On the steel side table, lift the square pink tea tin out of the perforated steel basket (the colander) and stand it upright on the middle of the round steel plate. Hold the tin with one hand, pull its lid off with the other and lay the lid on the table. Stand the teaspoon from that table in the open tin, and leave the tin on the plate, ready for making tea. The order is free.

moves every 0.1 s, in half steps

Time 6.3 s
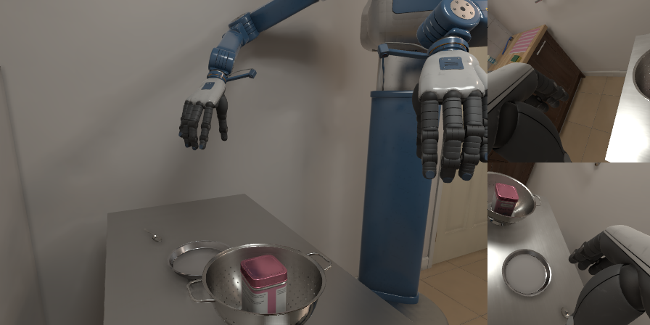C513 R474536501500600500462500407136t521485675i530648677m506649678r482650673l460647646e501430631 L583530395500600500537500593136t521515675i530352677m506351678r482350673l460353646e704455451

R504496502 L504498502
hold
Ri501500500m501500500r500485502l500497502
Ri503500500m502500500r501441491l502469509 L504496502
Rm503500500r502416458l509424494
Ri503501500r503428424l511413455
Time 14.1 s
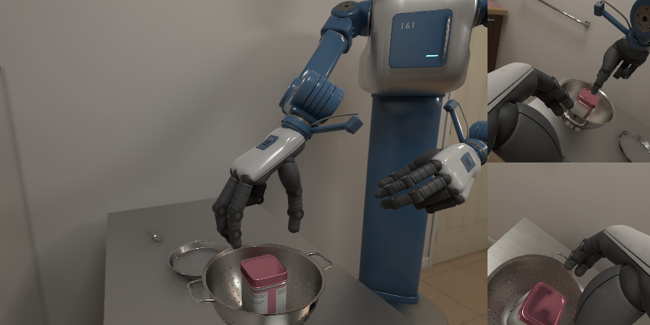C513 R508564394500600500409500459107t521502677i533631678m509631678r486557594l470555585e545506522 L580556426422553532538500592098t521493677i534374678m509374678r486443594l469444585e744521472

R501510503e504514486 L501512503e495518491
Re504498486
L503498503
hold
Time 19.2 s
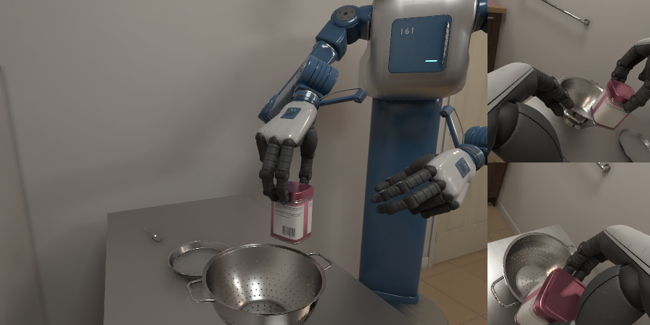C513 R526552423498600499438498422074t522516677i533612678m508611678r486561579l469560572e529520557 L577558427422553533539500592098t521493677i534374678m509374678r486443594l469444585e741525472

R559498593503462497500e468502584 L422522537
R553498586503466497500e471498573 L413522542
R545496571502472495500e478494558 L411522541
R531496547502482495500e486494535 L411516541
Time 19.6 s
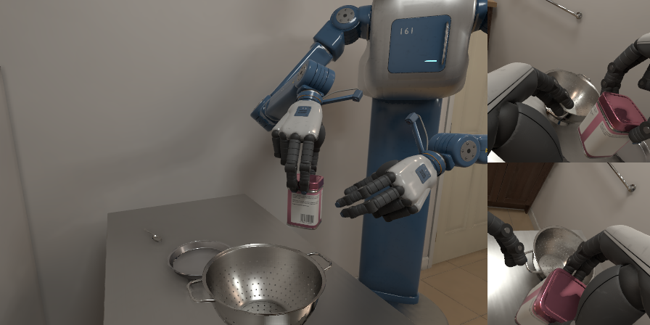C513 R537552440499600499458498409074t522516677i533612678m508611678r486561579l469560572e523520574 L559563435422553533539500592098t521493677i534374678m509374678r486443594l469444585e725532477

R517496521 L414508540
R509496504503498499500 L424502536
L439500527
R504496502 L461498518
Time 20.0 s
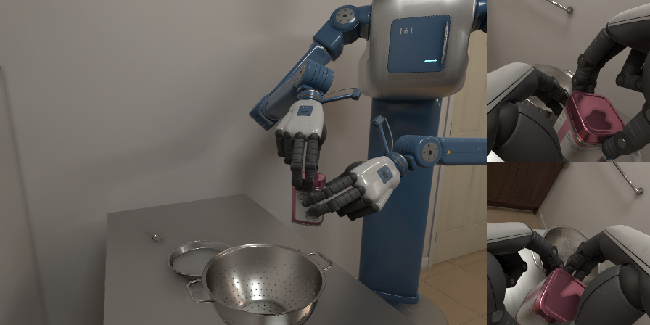C513 R538552443499600500461500408074t522516677i533612678m508611678r486561579l469560572e522519576 L543565442422553533539500592098t521493677i534374678m509374678r486443594l469444585e709535483

L484496510
hold
hold
hold
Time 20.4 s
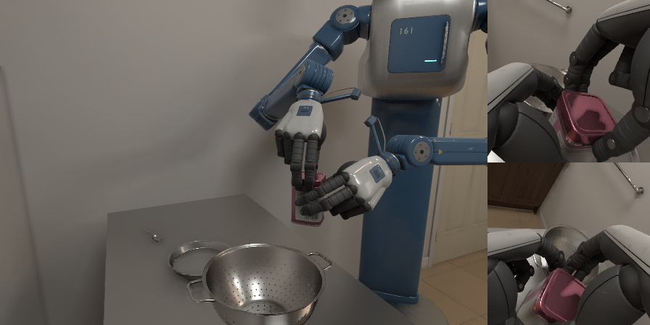C513 R538552443500600500461500408074t522516677i533612678m508611678r486561579l469560572e522519576 L540565443422553533538500592098t521493677i534374678m509374678r486443594l469444585e707536485

L502496501
hold
R503496499 L503494499
hold
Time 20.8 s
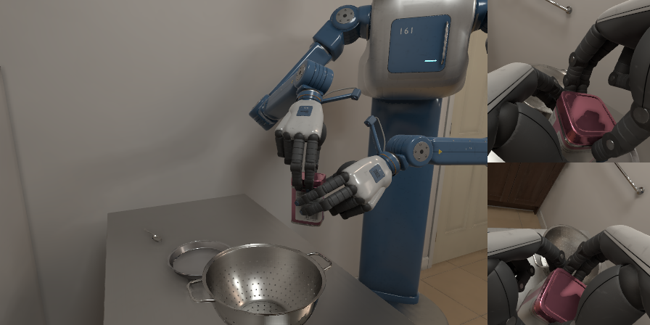C513 R538552443500600500461500408074t522516677i533612678m508611678r486561579l469560572e522519576 L540565443422553532538500592098t521493677i534374678m509374678r486443594l469444585e706536485

R504496500
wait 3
Li500502500m500502500
Rt502557485i498470494m500471491 L502498501t500496500i500505500m500505500
hold
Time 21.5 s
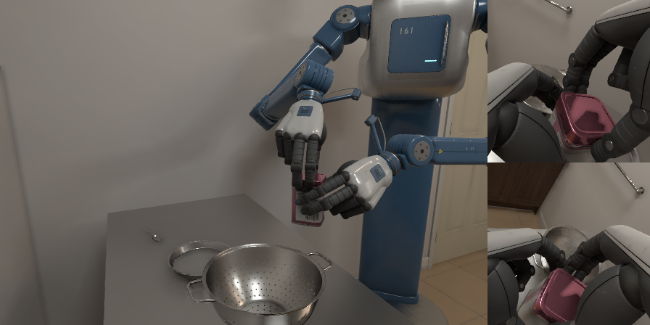C513 R538552443500600500461500408074t521516677i533612678m509611678r486561579l469560572e522519576 L540565442422553532538500592096t521493677i533376678m509376678r486443594l469444585e706536485

L504496500i500505500m500505500
Lt500497500i500505500m500505500
Lt500497500i500505500m500505500
Lt500497500i500505500m500505500
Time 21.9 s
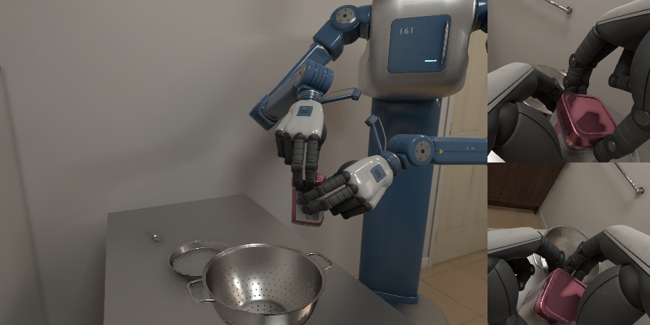C513 R538552443500600500461500408074t520516677i534611678m510612678r486561579l469560572e522519576 L541565442422553532538500592086t522489677i533382678m509382678r486443594l469444585e707536484

Lt500496500i501500500m500506500
Rt506557485 Li500499500m500506500
Lt500496500m500506500
Lt500496500m500506500
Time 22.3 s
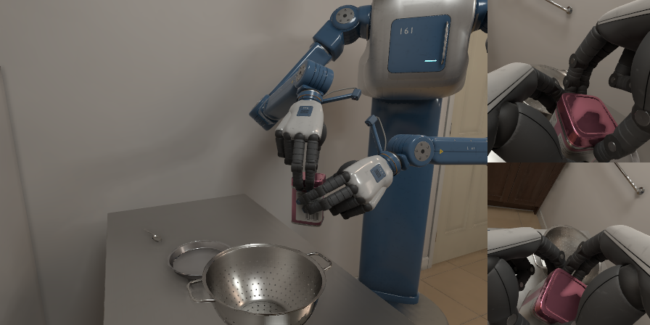C513 R538552443500600500461500408074t520516677i534611678m510611678r486561579l469560572e522519576 L541565442422553532538500592078t522485677i534383678m508389678r486443594l469444585e707536484

Lt500496500m500501500
Lt500496500
Lt501481498i500510500m500510497r500500498l501500498
Lt502461492i499520498m500522493r500500496l501500496
Lt504445484i498528495m499530490r500500496
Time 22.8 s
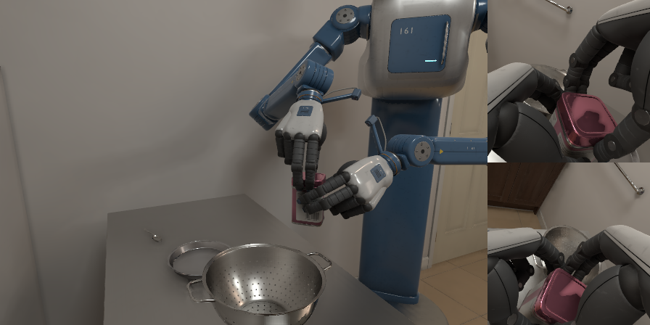C513 R538552443500600500461500408074t520515677i534611678m510611678r486561579l469560572e522519576 L541565442422553533538500592068t522479677i533390678m509391678r486443591l470444582e707536484

Li498522496r500500496l501499496
Lt505444483i499524496m499533490r500500496l501499496
Rt507557485 Li499523496r500499496
Lr500499496l500499497
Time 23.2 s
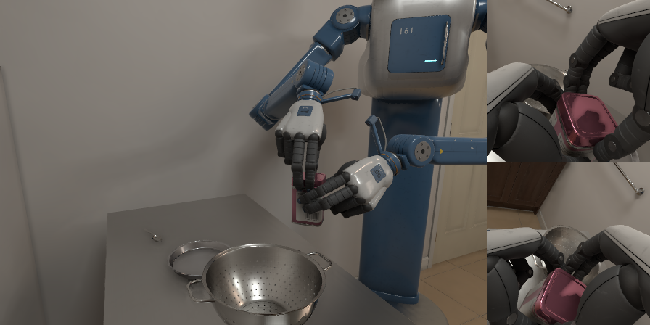C513 R538552443500600500461500408074t520515677i534611678m510611678r486561579l469560572e522519576 L541565442422553533538499592067t522479677i533391677m509391678r486443586l470443578e707535484

Lr500499496l500499497
hold
Lr499499496l500499497
hold
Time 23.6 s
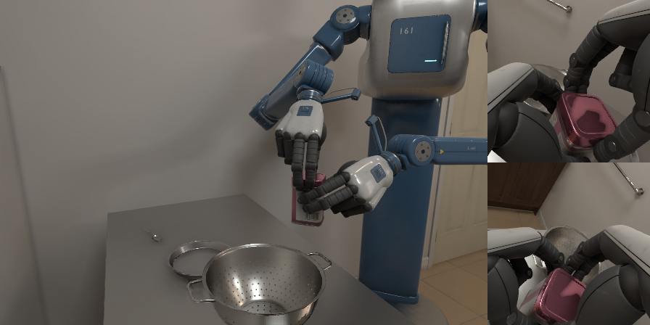C513 R538552443500600500462500408074t521515677i534611678m510611678r486561579l469560572e522519576 L541565442422553533539499592067t522479677i533391677m509391678r486442582l469442574e707535484

hold
R504490500 Lr500498498l500499498
R504482500
R504476502
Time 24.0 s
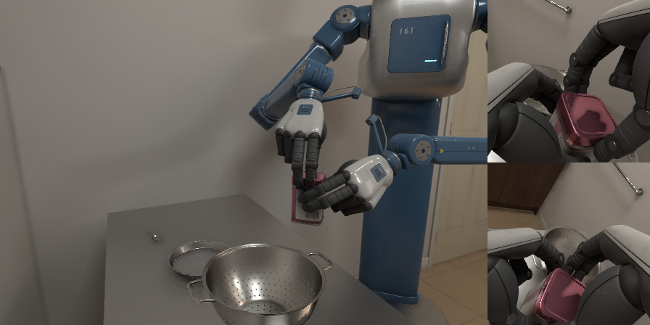C513 R538551443499600500462500408074t521516677i534611678m510611678r486561579l469560572e522519576 L540564442422553533539500592067t523479677i533391677m510391678r486440579l469441572e707535484

R504472502t508558484
R504466502
R504468502
R504466502t504557485
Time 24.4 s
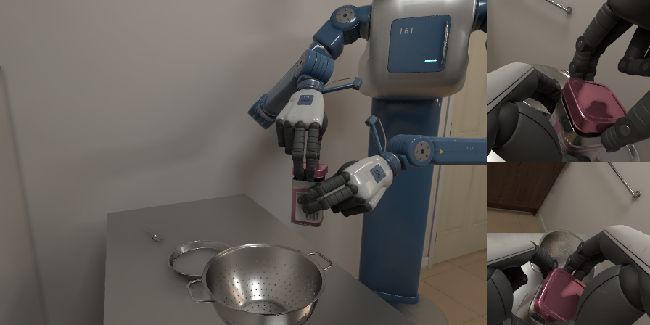C513 R539545443500600500461500408074t524516677i534611678m510611678r486561579l469560572e521518574 L541565442422553533538500592067t523478677i533390677m509391678r486440579l469441572e707535484

R502468501
R502476501
hold
hold
hold
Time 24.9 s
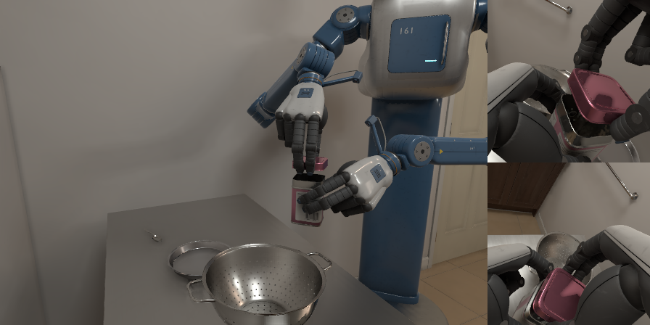C513 R538541443500600500461500408074t524515677i534611678m510611678r486561579l469560572e520517573 L541565442422553532538500592067t523478677i533390677m509391678r486440579l469441572e706536484

R484498526
R461496553 Lt503444482m498534488r499499500
R440496578
R434498588t502557485 L500496504
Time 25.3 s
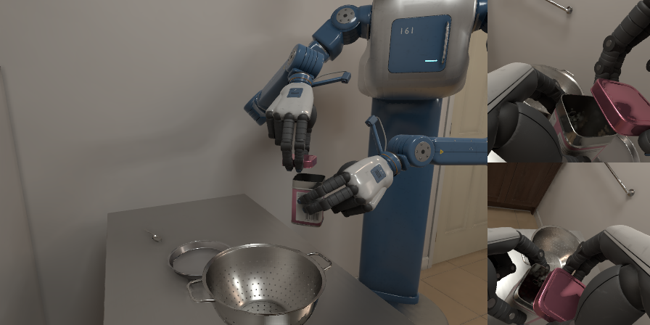C513 R533541449499600500461500408074t524515677i534611678m510611678r486561579l469560572e516514583 L541565442422553533538500592066t522478677i533390677m509391678r486440579l469441572e706536484

R431502589
R433512584e465456596 L504496502
R448544566
R465576548
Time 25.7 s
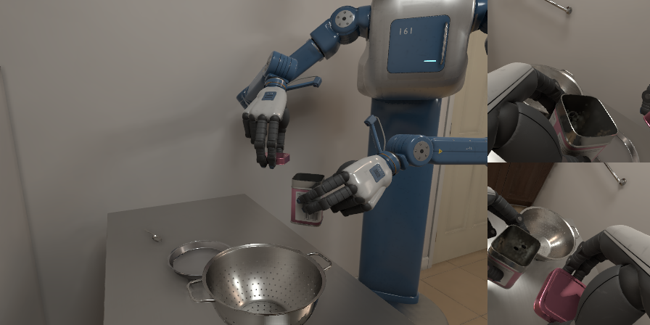C513 R517545468500600500461499408074t522516677i534611678m510611678r486561579l469560572e509506604 L540565442422553532538500592066t522478677i533390677m508391678r485439579l469441572e707536484

R479600532
R483606523
R486608522
R485608524
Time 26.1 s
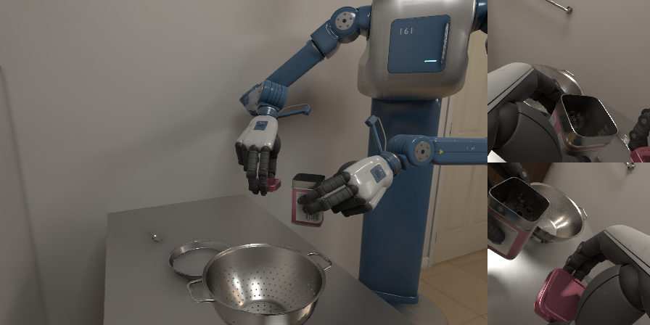C513 R513567473500600501461501408074t522516677i534611678m510611678r486561579l469560572e513509613 L540565442422553532538500592066t522478677i533390677m508391678r485439579l469441572e707536484

R484608526
R487608525 L504496502
R487608523 Lt502445483
R490606517
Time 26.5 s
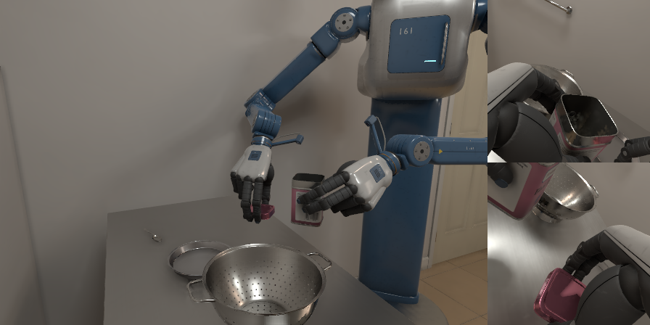C513 R509589478500600501461501408074t522516677i534611678m510611678r486561579l469560572e518514617 L540565442422553532538500592066t522478677i533390677m508391678r485439579l469441572e706536484

R494600513
R499590506
R503568503
R504546500
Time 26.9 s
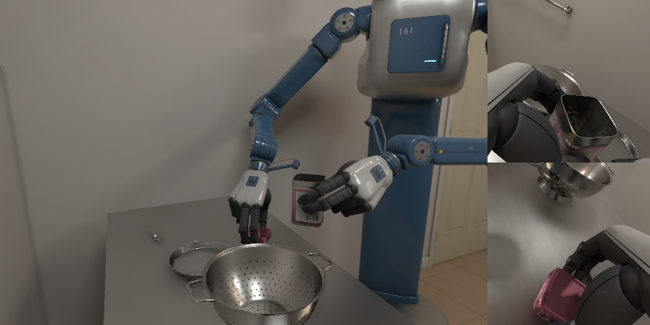C513 R507607480500600501461501408074t522516677i534611678m510611678r486561579l469560572e524520616 L540565442422553532538500592066t521478677i533390677m508391678r485439579l469441572e706536484

R503520499
hold
hold
hold
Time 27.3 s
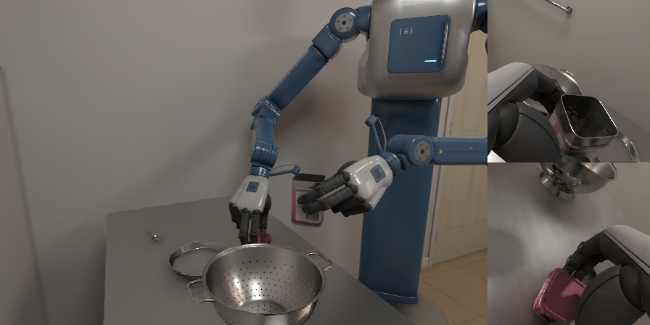C513 R507611480500600500461500408074t522516677i534611678m510611678r486561579l469560572e525521615 L540565442422553532538500592066t521478677i533390677m508391678r485439579l469441572e706536484

hold
R504500502
R504506502
R504508502
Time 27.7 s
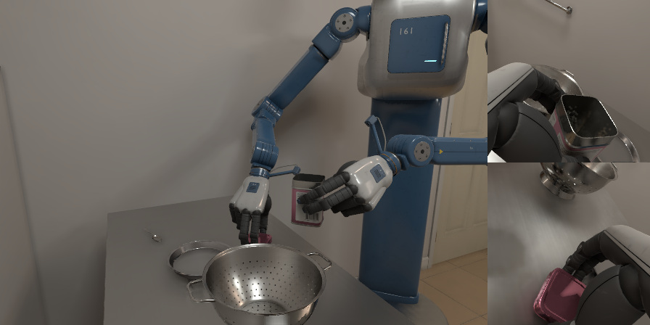C513 R508612479500600500461500408074t522515677i534611678m510611678r486561579l469560572e525521615 L540565442422553532538500592066t521478677i533390677m508391678r485439579l469441572e706536484

R504494502
hold
R502496501 L502498501
hold
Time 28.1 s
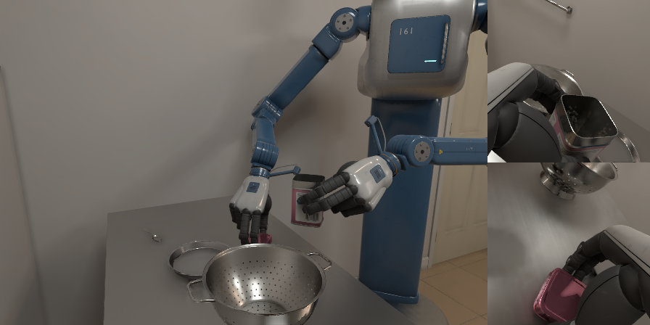C513 R508612479500600500461500408074t522515677i534611678m510611678r486561579l469560572e525522615 L540565442422553532538500592066t521478677i533390677m508391678r485439579l469441572e706536484

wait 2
Rt502544491i498477496m499478494
R502498501t500515499i499492499m500492499
Rt500499500i500501500m500500501
Rm500501500
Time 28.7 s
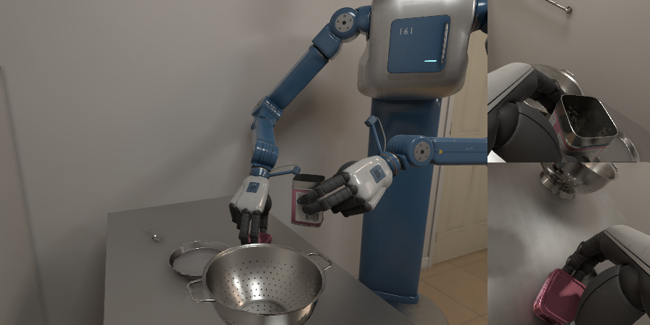C513 R508612479500600500461500408078t522512677i534612678m510612678r486561579l469560572e525521615 L540565442422553532538500592066t521478677i533390677m508391678r485439579l469441572e706536484

Rt500501500i500501500
Rt500501500i500501500m500501500
Rt500499500i500503500m500503500
Rt500496500i500507500m500507500r500498503l501498503
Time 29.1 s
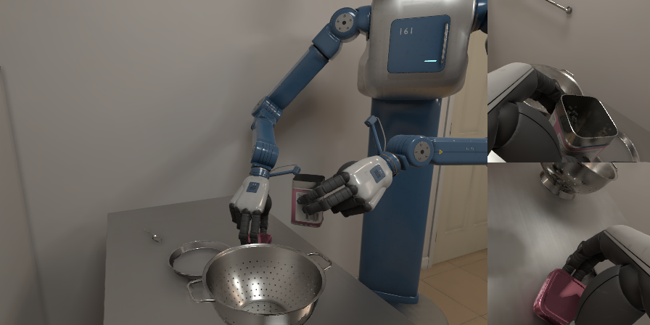C513 R508612479500600500461500408082t522511677i534615678m510614678r486561579l469559572e525522615 L540565442422553532538500592066t521478677i533390677m508391678r485439579l469441572e706536484

Ri500509500m500512500r500498505l500498505
Rt499498500m499512500r500495507l501497509
Rt499502500i500502500m499509499r500498509
Rm499505499r500500506l501500504
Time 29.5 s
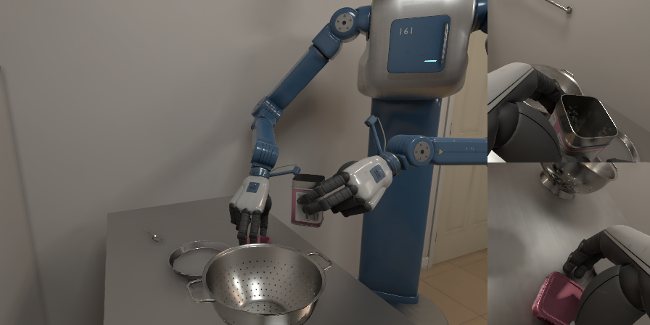C513 R508612479500600500461500408094t521510677i534622678m509627678r486557588l469556581e525522615 L540565442422553532538500592066t521478677i533390677m508391678r485439579l469441572e706536484

Rm500500499r500500503l501500502
Rm500495501r500500503l500500502
Rt500501500m500494501l501499503
R504492502t500497500i500504500m500500501r500500503l500500502
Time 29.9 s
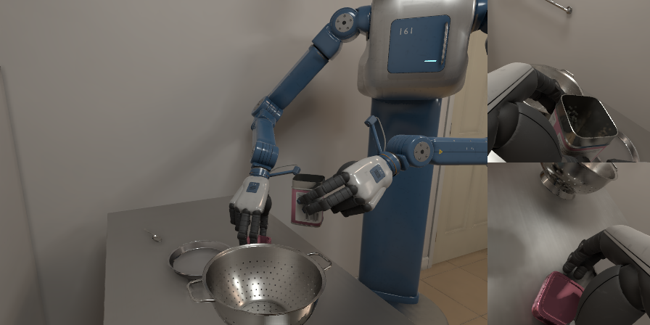C513 R508612479500600500461500408090t521511677i534622678m509623678r486557592l469556583e525522615 L540565442422553532538500592066t521478677i533390677m508391678r485439579l469441572e706536484

R504464500t500496500m500503500l501499502
R509430495i500504500
R516402483
R526394477
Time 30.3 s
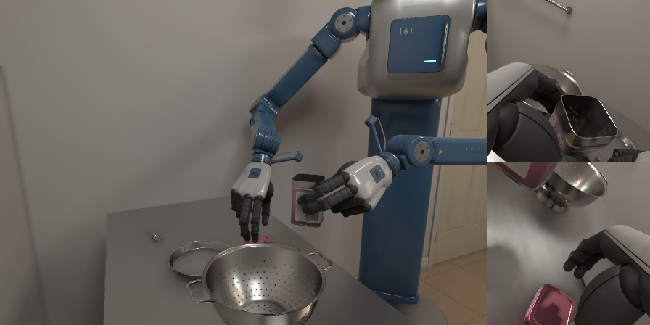C513 R509600478500600500461500408097t521507677i534626678m509626678r486557593l470555585e523519616 L540565442422553532538500592066t521478677i533390677m508391678r485439579l469441572e706536484

R528388471
R527388470
R527386470
R526386472501498498500
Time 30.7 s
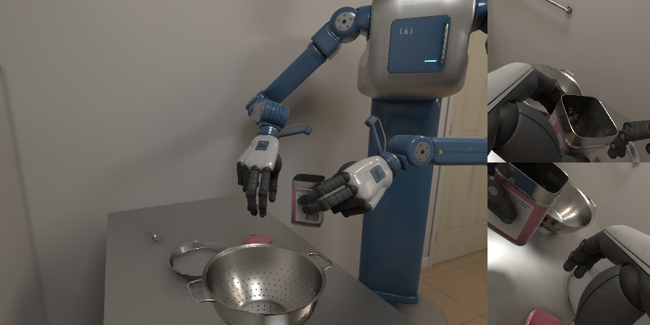C513 R514578472499600500461500408098t521507677i534626678m509626678r486557593l470555585e518515612 L540565442422553532538500592066t521478677i533390677m508391678r485439579l469441572e706536484

R526386472
R526386472
R528386471e476482445
R532390468
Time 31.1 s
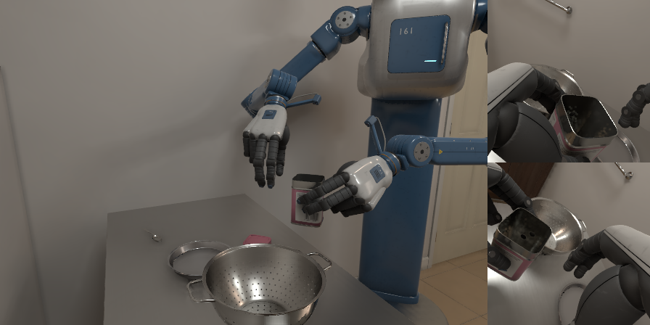C513 R519553466500600500461499408098t521507677i534626678m509626678r486557593l470555585e514512605 L540565442422553532538500592066t521478677i533390677m508391678r485439579l469441572e706536484

R544408452
R557430436
R568452423
R571468420
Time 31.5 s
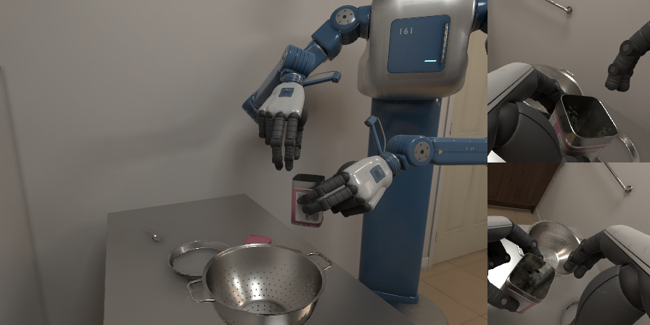C513 R531540452500600500461500408098t521507677i534626678m509626678r486557593l470555585e515514587 L540565442422553532538500592066t521478677i533390677m508391678r485439579l469441572e706536484

R564478430
R550482448
R528488473
hold
